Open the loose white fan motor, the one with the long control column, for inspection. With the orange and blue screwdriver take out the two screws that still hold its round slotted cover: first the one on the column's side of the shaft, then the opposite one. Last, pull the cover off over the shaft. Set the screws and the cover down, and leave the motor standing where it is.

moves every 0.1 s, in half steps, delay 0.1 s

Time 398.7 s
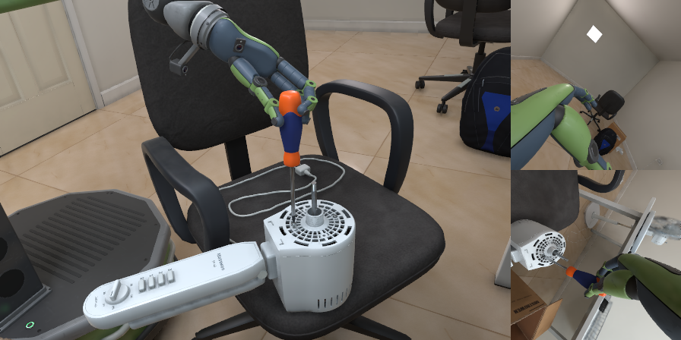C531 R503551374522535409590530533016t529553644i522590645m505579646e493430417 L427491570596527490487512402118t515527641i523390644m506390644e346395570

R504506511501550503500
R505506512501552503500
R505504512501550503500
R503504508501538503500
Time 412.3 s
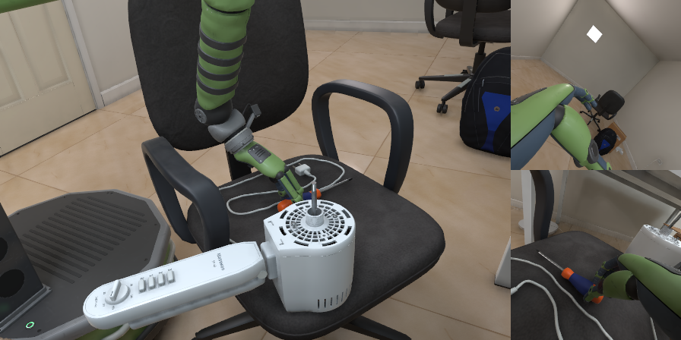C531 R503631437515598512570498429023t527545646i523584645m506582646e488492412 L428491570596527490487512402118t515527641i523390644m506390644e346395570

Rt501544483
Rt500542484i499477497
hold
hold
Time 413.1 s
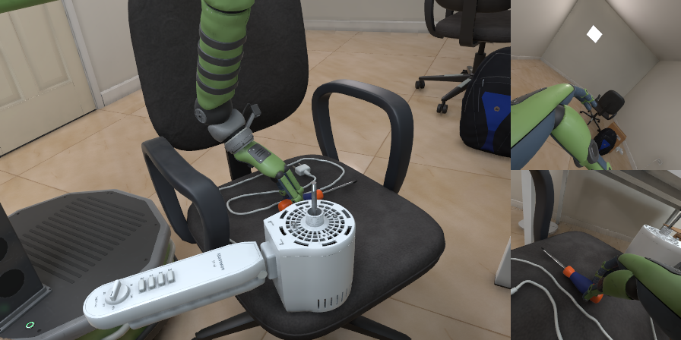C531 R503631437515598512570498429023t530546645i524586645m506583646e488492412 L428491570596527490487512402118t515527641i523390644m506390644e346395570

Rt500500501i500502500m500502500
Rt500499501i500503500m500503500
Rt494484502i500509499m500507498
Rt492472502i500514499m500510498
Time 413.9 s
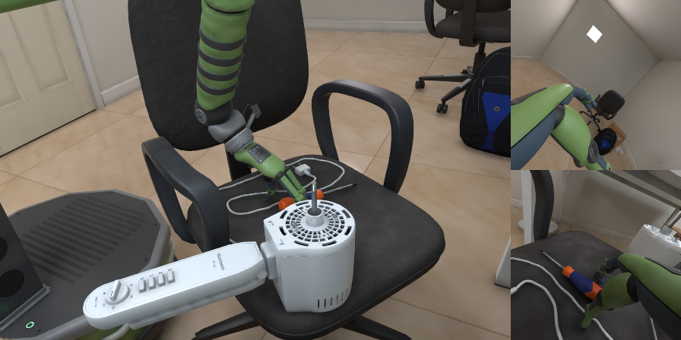C531 R503632437515598512570498429088t518502646i524608644m506602644e488492412 L428491570596527490487512402118t515527641i523390644m506390644e346395570

Rt503525502
Rt503523501i500491500
hold
Rt501508498
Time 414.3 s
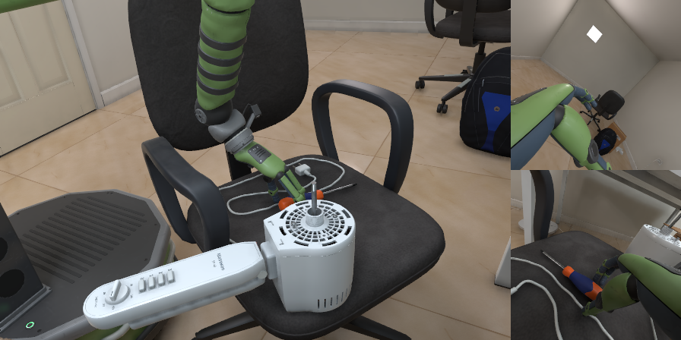C531 R503632437515598512570498429055t520524650i524594644m506594643e488492412 L428491570596527490487512402118t515527641i523390644m506390644e346395570

Rt500503498
Rt500500499
hold
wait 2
R501498503500508500500
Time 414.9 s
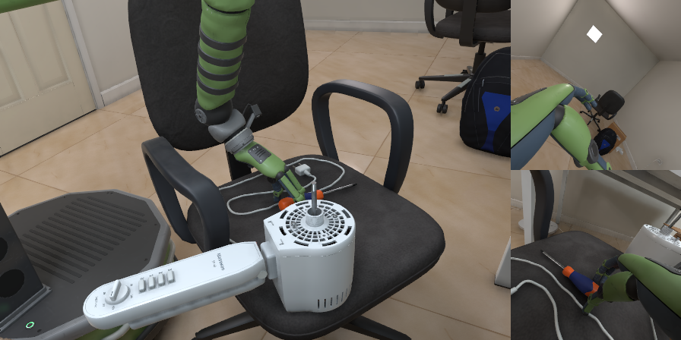C531 R503632437515598512570498429052t521527647i524593644m506594643e488492412 L428491570596527490487512402118t515527641i523390644m506390644e346395570

R505500504501516498500
R507500508501524498500
R510500507501528498500
R509498509501526498500
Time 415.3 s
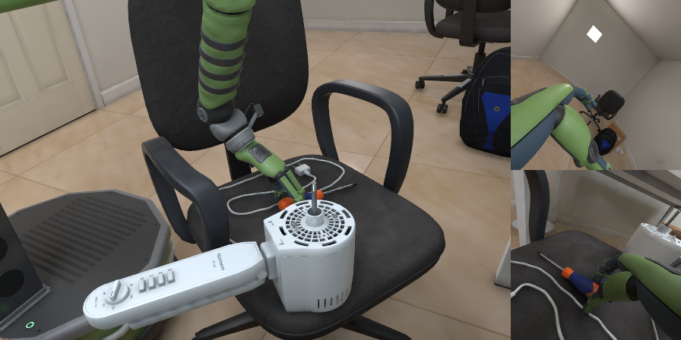C531 R503632437516598511565498424052t521527647i524593644m506594643e488493413 L428491570596527490487512402118t515527641i523390644m506390644e346395570

R506498505500522500500
R503498504500514500500
hold
hold
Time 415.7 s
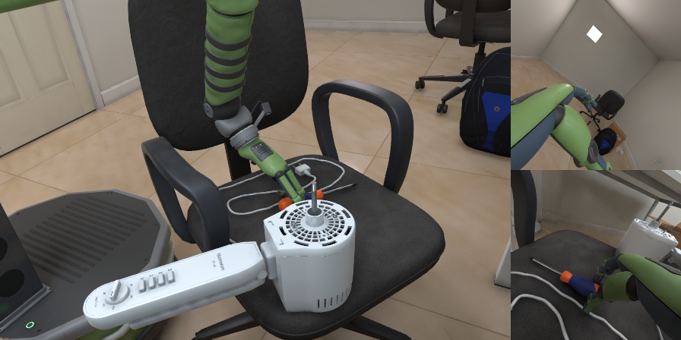C531 R505632438517598509555498416052t521527647i524593644m506594643e488494414 L428491570596527490487512402118t515527641i523390644m506390644e346395570

hold
Rt501511500i500492500m500492501
Rt505541494i500480500m500483501
Rt505541493i500480500m500483501
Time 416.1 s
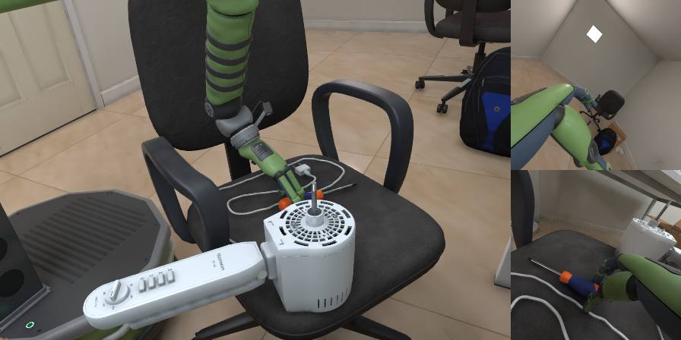C531 R505632438517598509554498416041t521533647i524589644m506590644e488494414 L428491570596527490487512402118t515527641i523390644m506390644e346395570

Rt505535490i499483499m500484499
Rt504542485i499478497m500481497
Rt504544483m500481497
Rt502544483
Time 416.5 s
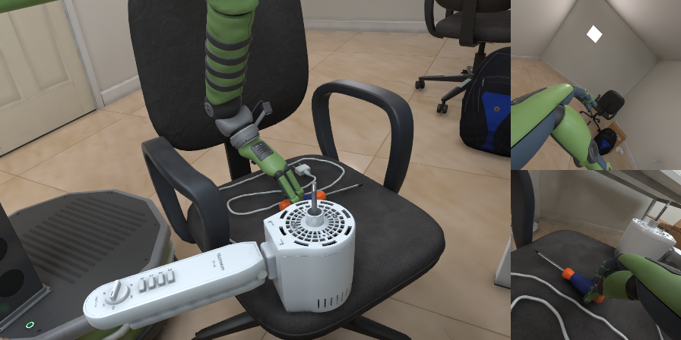C531 R505632438518598509554498416024t526546646i524586645m506584646e488494414 L428491570596527490487512402118t515527641i523390644m506390644e346395570

hold
Rt500542485
hold
hold
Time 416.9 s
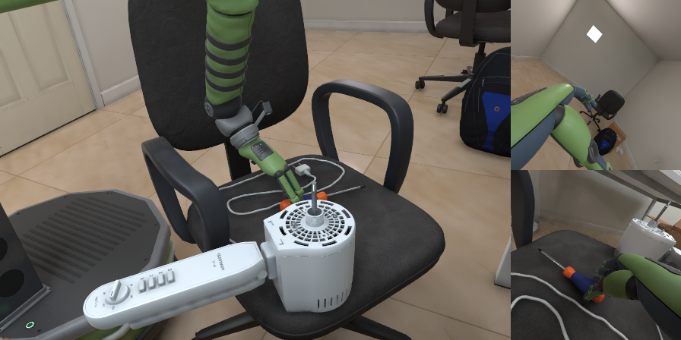C531 R505632438518598509554498416023t528547646i524587645m506584646e488494414 L428491570596527490487512402118t515527641i523390644m506390644e346395570

hold
R500472500e503482488
R500442500e510456480
R501404498500500500500e519424476
R502378496498498504500e525394477
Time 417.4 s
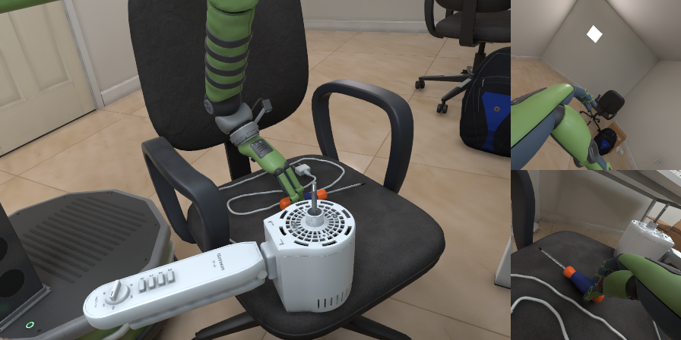C531 R505629438517598509554498416023t528547646i524587645m506584646e488491413 L428492570596527490487512402118t515527641i523390644m506390644e346395570

R503364490492492512500e529370485
R506358483486486520500e529350494
R510358476479480530500e528338511
R512360470474474539500e522330524
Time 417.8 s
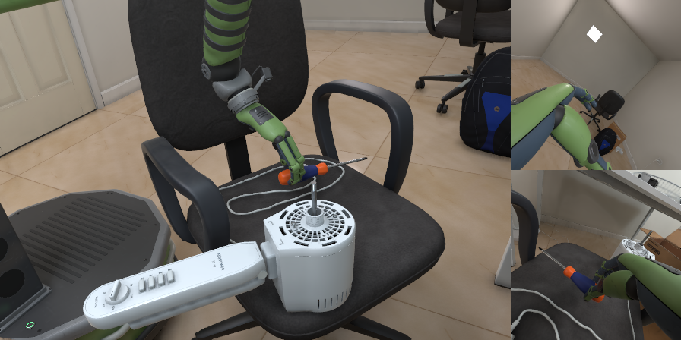C531 R505609437513599506557498418023t528547646i524587645m506584646e493473410 L428491570596527490487512402118t515527641i523390644m506390644e346395570

R512364466470470543500e515334538
R513364464468468547500e505340545
R514366462468468547500e496348549
R514366462467468549500e488358548
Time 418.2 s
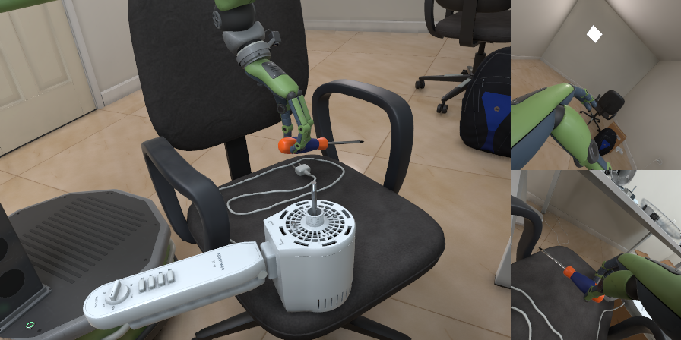C531 R506588431491599491569500427023t528547646i524587645m506584646e496447414 L428492570596527490487512402118t515527641i523390644m506390644e346395570

R512370461466466548500e483374545
R509374458466466546500e478390540
R507382450463468544500e478410532
R503388439461468543500
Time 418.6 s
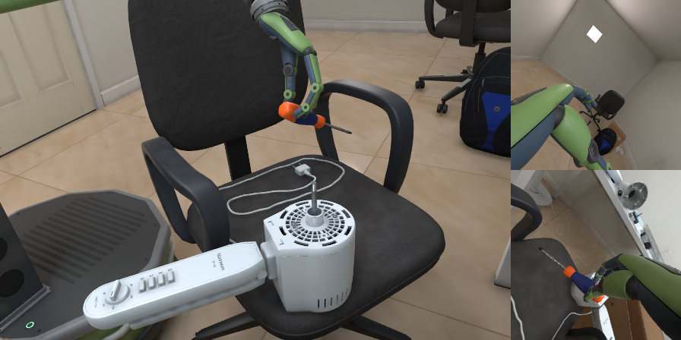C531 R507567424470591470580507440023t528547646i524587645m506584646e493425421 L428491570596527490487512402118t515527641i523390644m506390644e346395570

R497398425458468540500
R492406416455468538500
R487414407454468535500
R487418404452466534500
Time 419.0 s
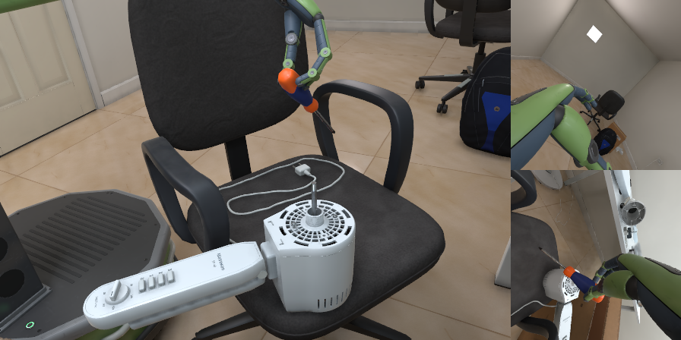C531 R507550412459573446587514453023t528547646i524587645m506584646e490414425 L428491570596527490487512402118t515527641i523390644m506390644e346395570

R485420399451466532500e491480505
R483424398451466532500e493486501
R480434399452466530500e497498496
R480454404455462529500e505512494
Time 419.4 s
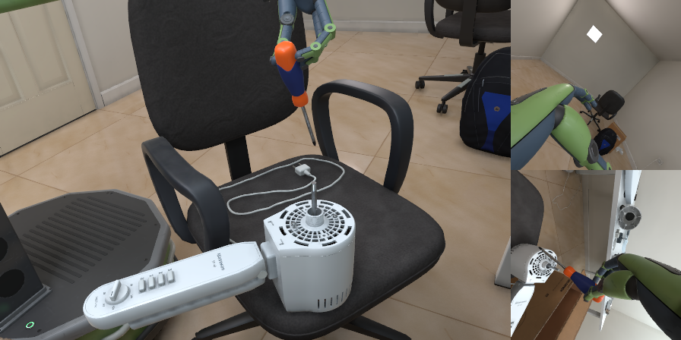C531 R505536395460548422592519465023t528547646i524587645m506584646e488410426 L428491570596527490487512402118t515527641i523390644m506390644e346395570

R480496419462458524500e520546490
R480540437472454517500e533580487
R482574460482458509500e539602488
R485588477491462505500e537606489
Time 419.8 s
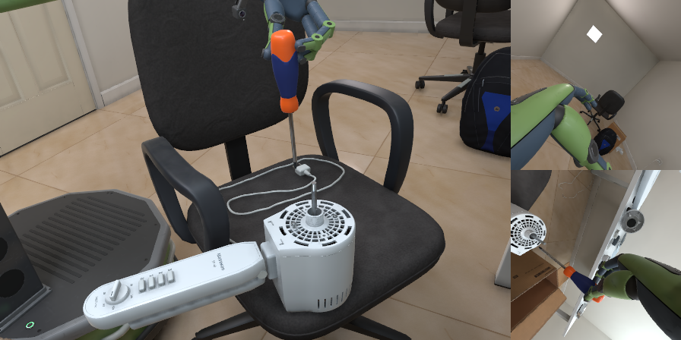C531 R503531380474524406595526480023t528547646i524587645m506584646e490415425 L428491570596527490487512402118t515527641i523390644m506390644e346395570

R487582489497470501500e529594490
R491566496500478500500
R493542496501486498500
R496522500
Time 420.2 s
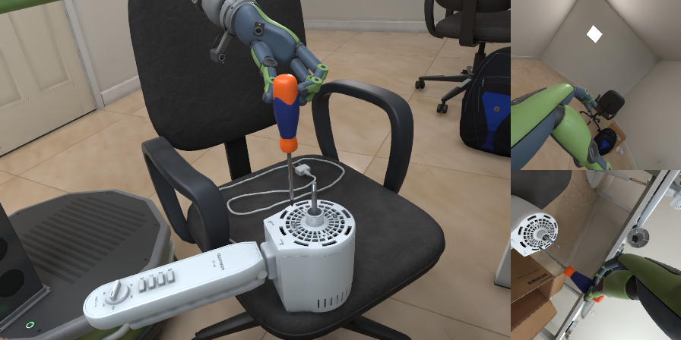C531 R502544377491520402596527497023t528547646i524587645m506584646e495430423 L428491570596527490487512402118t515527641i523390644m506390644e346395570

hold
hold
R498498499500500500500
hold
R496498498497494501500
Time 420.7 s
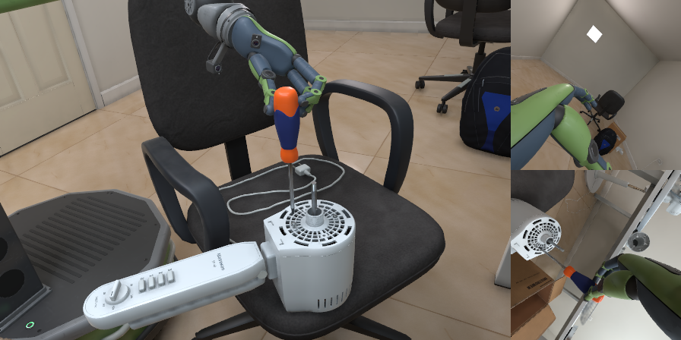C531 R502547377494520402596527500023t528547646i524587645m506584646e496433423 L428491570596527490487512402118t515527641i523390644m506390644e346395570

R495502497491480500500
R491506496489466499500
R487506494492456498500e507544495
R487504491496452500500e503540486
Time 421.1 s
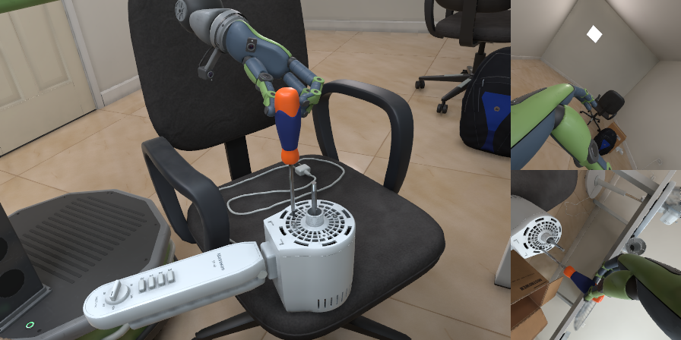C531 R502548376505516401596527510023t528547646i524587645m506584646e497436424 L428491570596527490487512402118t515527641i523390644m506390644e346395570

R486504489500450500500
R486504487500452500500
R488504488500452500500
R488504488500458500500
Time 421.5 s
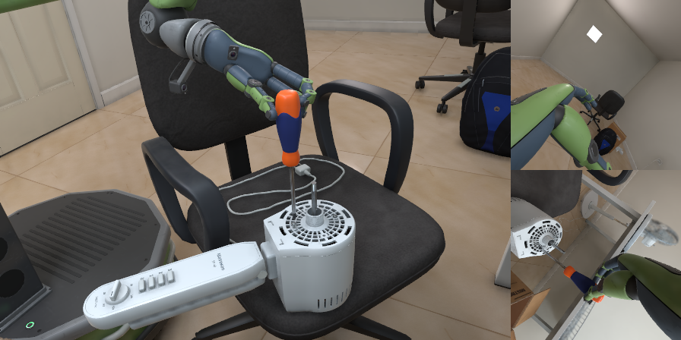C531 R502549375531515406590527534023t528547646i524587645m506584646e497442422 L428491570596527490487512402118t515527641i523390644m506390644e346395570

R490504488500462500500
R494504490500470500500
R495504493500478500500
R497504496
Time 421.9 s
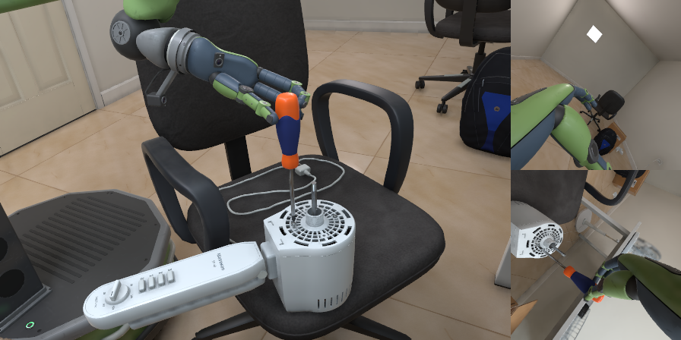C531 R502550374550515415581528552023t528547646i524587645m506584646e498448420 L428491570596527490487512402118t515527641i523390644m506390644e346395570

R496504498
hold
hold
hold
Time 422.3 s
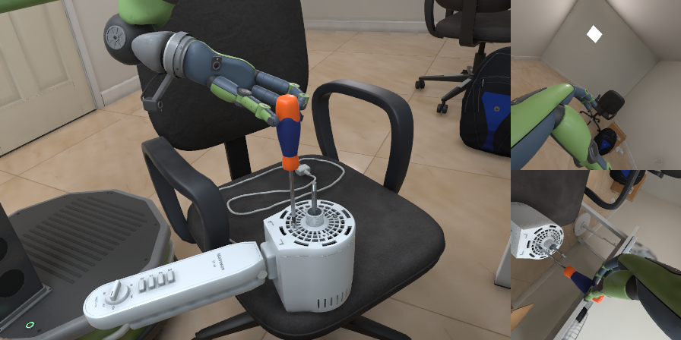C531 R502550374553515416579527555023t528547646i524587645m506584646e498450419 L428491570596527490487512402118t515527641i523390644m506390644e346395570

R497496501
R497492501
hold
hold
R500498500
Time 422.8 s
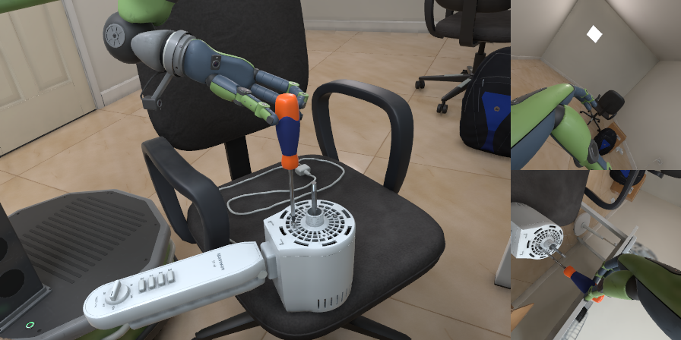C531 R502550374553515416579528555023t528547646i524587645m506584646e498450419 L428492570596527490487512402118t515527641i523390644m506390644e346395570

R500500500
R499504502
R497504501
hold
hold
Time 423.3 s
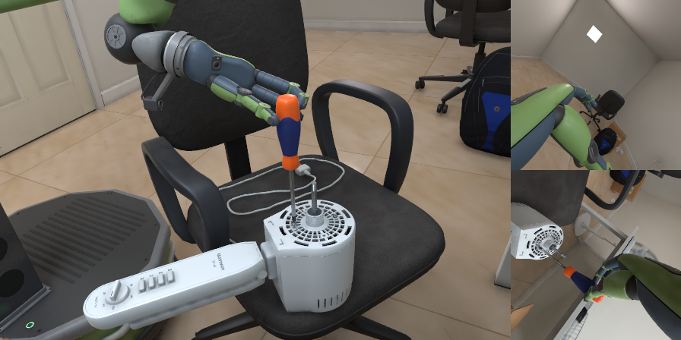C531 R502550374553515416579528555023t528547646i524587645m506584646e498450420 L428491570596527490487512402118t515527641i523390644m506390644e346395570

R496502500502498501500
R495504502
R493506501502494501500e496510489
R493508501500492500500e498514490
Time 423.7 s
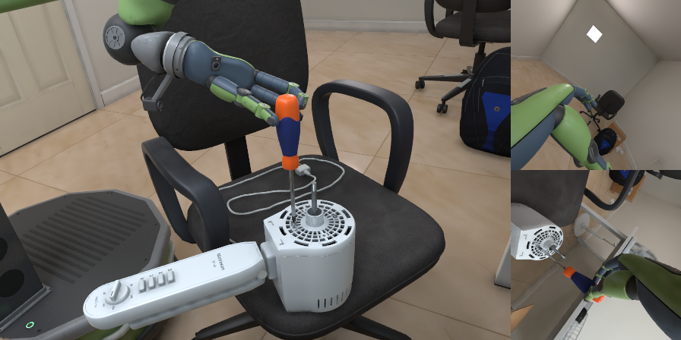C531 R502550374553515417579527555023t527547646i524587645m506584646e498450419 L428491570596527490487512402118t515527641i523390644m506390644e346395570

R492510498500486500500
R491512496499480502500
R491514491499472502500
R490514488501462503500
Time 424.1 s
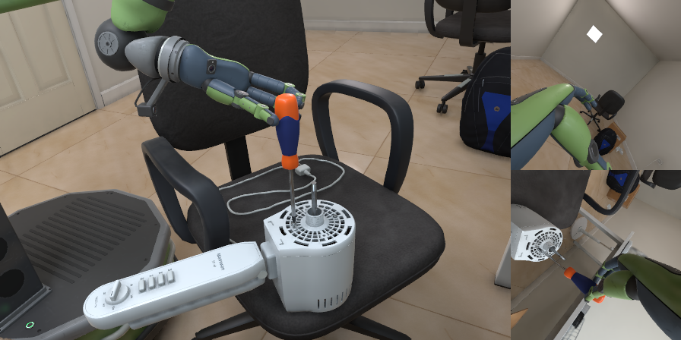C531 R502551374560515421574527561023t526547646i523587645m505584646e497453418 L427492570596527490487512402118t515527641i523390644m506390644e346395570

R491514482501450503500e493550479
R493512479500440504500e482544455
R494512475500432504500e474536439
R495512473498432504500e469522427
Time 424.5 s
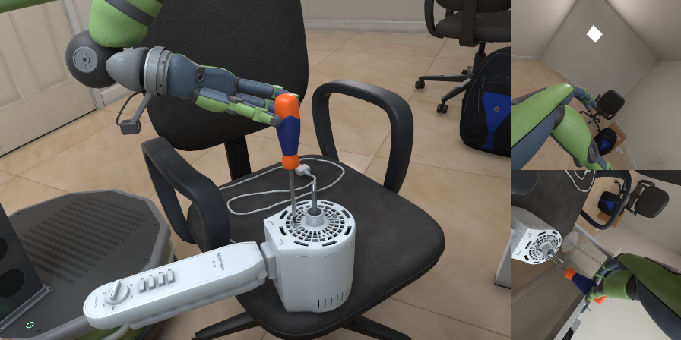C531 R503551373579514440556526579023t524547646i523587645m505584646e496459415 L427492570596527490487512402118t515527641i523390644m506390644e346395570

R494510479498448504500e473510440
R495510488497468505500
R495510496
hold
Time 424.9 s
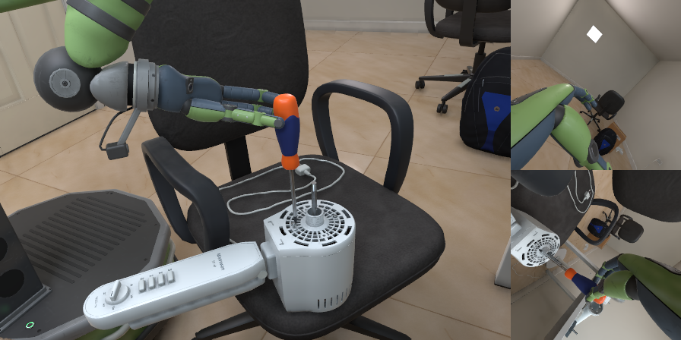C531 R503552371592514463533526591023t524547646i523587645m505584646e492462405 L427491570596527490487512402118t515527641i523390644m506390644e346395570

hold
R496510498498500504500
R498506499
R497500501e498488495
R497494501e497478492
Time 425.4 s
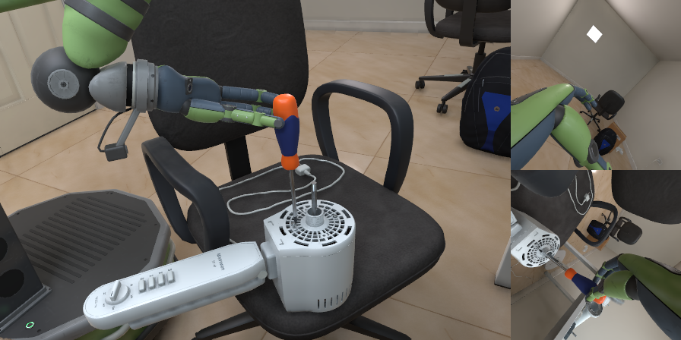C531 R503552371592514464532526591023t524547646i523587645m505584646e491462404 L427492570596527490487512402118t515527641i523390644m506390644e346395570

R497488501e494472486
R498486504497520501500e489448477
R504482511497556501500e487426480
R506482521500586500500e494414495
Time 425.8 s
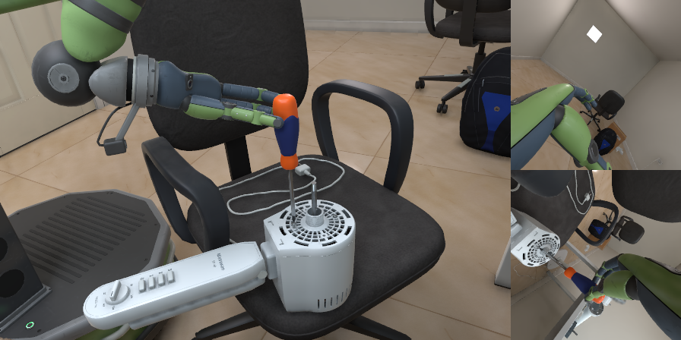C531 R503551371590515459536527589023t526547646i524587645m506583646e491458402 L428491569596527490487512402118t515527641i523390644m506390644e346395570

R506488529502600501500e504424515
R504494533502602501500e509442527
R507496532502600501500e511454532
R507496530502598501500e509464531
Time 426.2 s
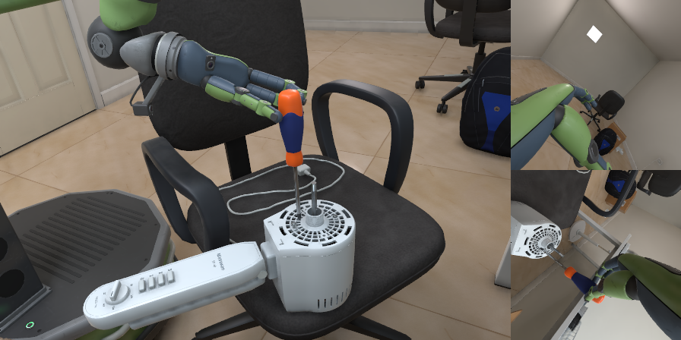C531 R503549373557515419576527559023t526547646i524587645m506583646e490446402 L428491570596527490487512402118t515527641i523390644m506390644e346395570

R504498524502574501500e510476529
R497502514502542501500e511492528
R496502505502514501500e508500520
hold
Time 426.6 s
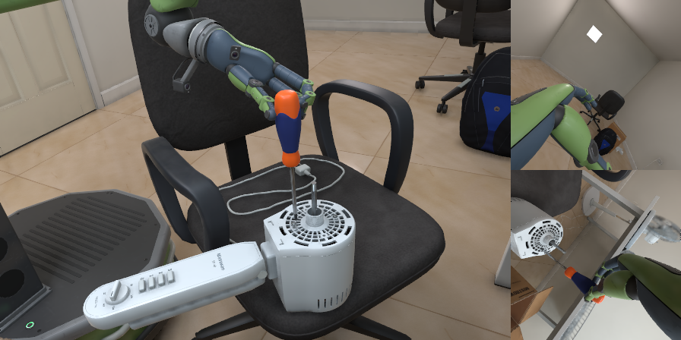C531 R502549376523516404592527527022t526547646i524587645m506583646e492441407 L428491570596527490487512402118t515527641i523390644m506390644e346395570

hold
hold
R500498500503500504500
R499498502504500506500
R499500502504498506500
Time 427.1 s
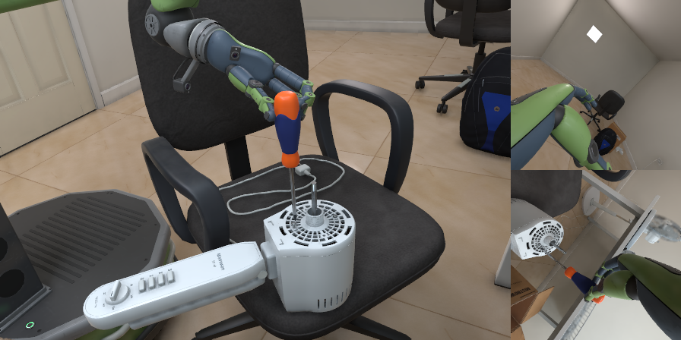C531 R502549375524516404592528527022t526547646i524587645m506583646e493441408 L428491570596527490487512402118t515527641i523390644m506390644e346395570

R497502501503496504500
R498504499
R498504499
hold
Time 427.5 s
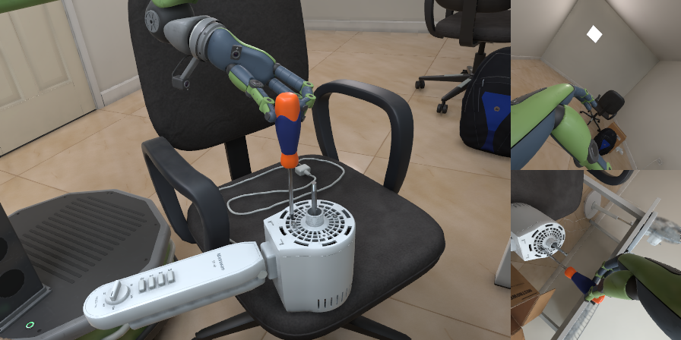C531 R502550376524519405591530529022t526547646i524587645m506583646e492439409 L428491570596527490487512402118t515527641i523390644m506390644e346395570

R497502501
hold
hold
hold
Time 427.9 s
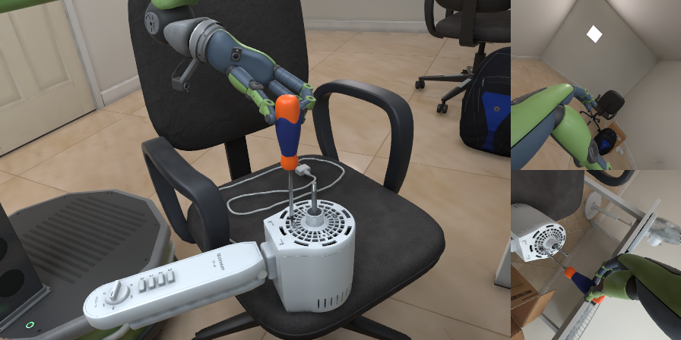C531 R502551376525519405591530529023t526547646i524587645m506583646e493440409 L428491570596527490487512402118t515527641i523390644m506390644e346395570

R498494499
R498490499
hold
R499496497498500499500
R499502497
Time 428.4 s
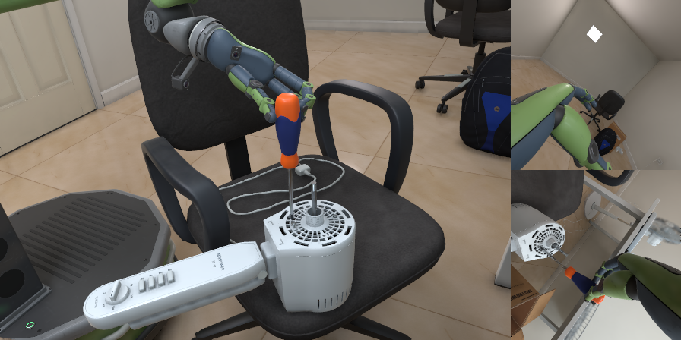C531 R502550376525519405591530529022t526547646i524587645m506583646e492439409 L428491570596527490487512402118t515527641i523390644m506390644e346395570

R499504497
R498504499
R497504501
hold
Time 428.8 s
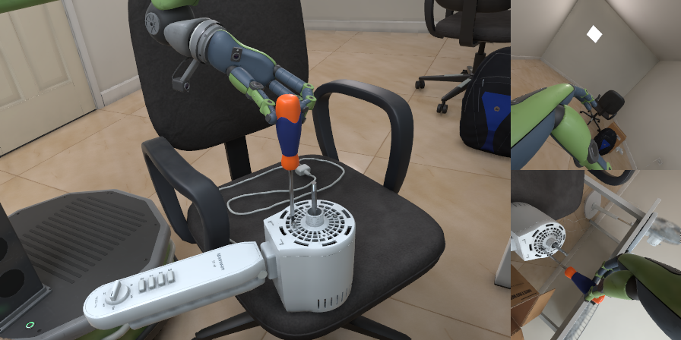C531 R502550376525518405591530529022t526547646i524587645m506583646e493440409 L428491570596527490487512402118t515527641i523390644m506390644e346395570

hold
hold
R497502496500486500500
R494502495499472502500
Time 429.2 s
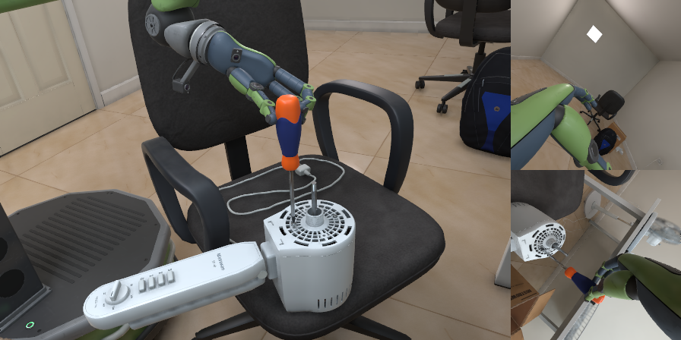C531 R502551376525518405591530529022t526547646i524587645m506583646e493441409 L428491570596527490487512402118t515527641i523390644m506390644e346395570

R491502491499460502500e496514485
R489502490499458502500
R491502491500468500500
hold
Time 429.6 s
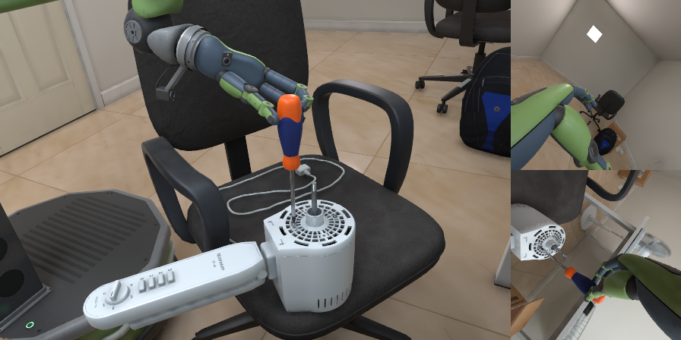C531 R503551375543517411584530546022t526547646i524587645m506583646e492443407 L428491570596527490487512402118t515527641i523390644m506390644e346395570

hold
hold
hold
hold
R495502496501486503500
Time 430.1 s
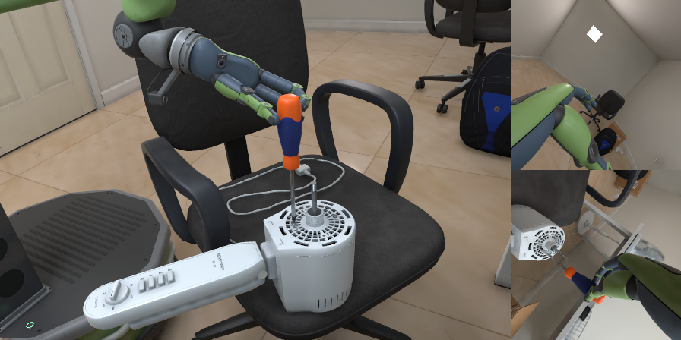C531 R503551375548517414581530550022t526547646i524587645m506583646e492444406 L428491570596527490487512402118t515527641i523390644m506390644e346395570

R494502490501474503500
R491502487499462502500
R492502485500460500500
R492502489500468500500
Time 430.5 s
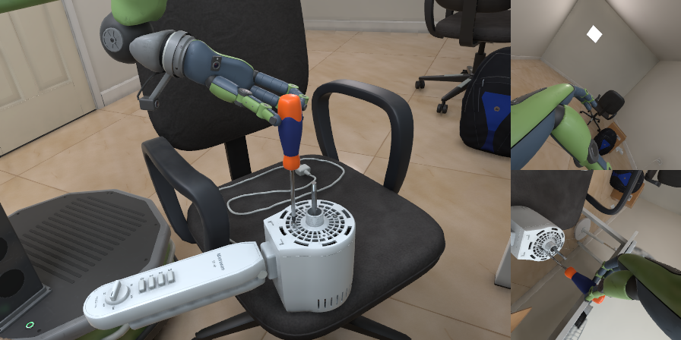C531 R503551374558517421574530561022t526547646i524587645m506583646e492445406 L428491570596527490487512402118t515527641i523390644m506390644e346395570

hold
hold
R498500499501496503500
hold
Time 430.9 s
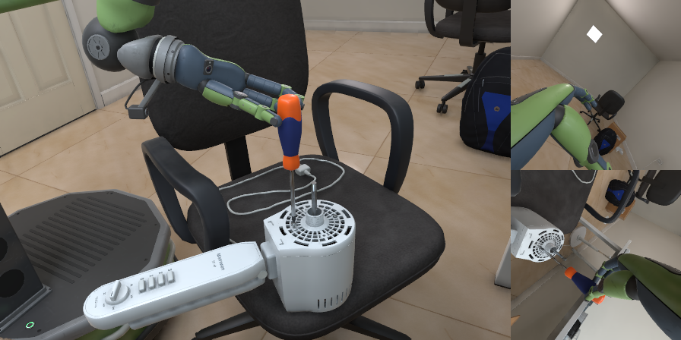C531 R503551373566517427567530568022t526548646i524587645m506583646e492447404 L428491570596527490487512402118t515527641i523390644m506390644e346395570

R497502501
hold
R496502498500492500500
R496502494500478500500e495508487
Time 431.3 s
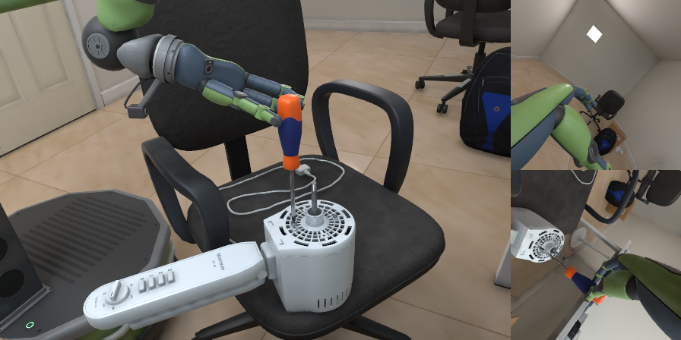C531 R503551373567517427567530568022t526548646i524587645m506583646e492447405 L428491570596527490487512402118t515527641i523390644m506390644e346395570

R497502488500466500500
R496502485499458502500e486518473
R495502487499462502500e489512477
Re491508482
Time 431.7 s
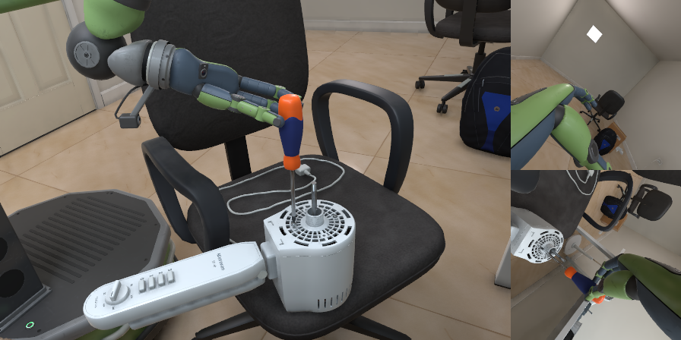C531 R504551372578517439555530578022t526548646i524587645m506583647e491448402 L428491570596527490487512402118t515527641i523390644m506390644e346395570

hold
hold
hold
hold
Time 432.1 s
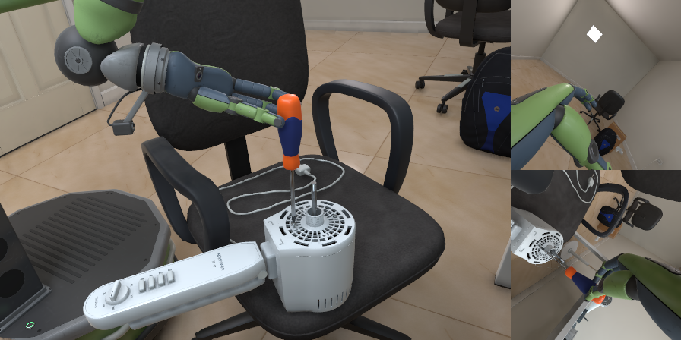C531 R504551372582517445549530582022t526548646i524587645m506583647e489449400 L427491570596527490487512402118t515527641i523390644m506390644e346395570

R496504500502496501500e495500491
R496508500502494501500e489502481
R494510499500490500500e487502476
R494512499499486502500e483504472
R493514496499478502500e479506465
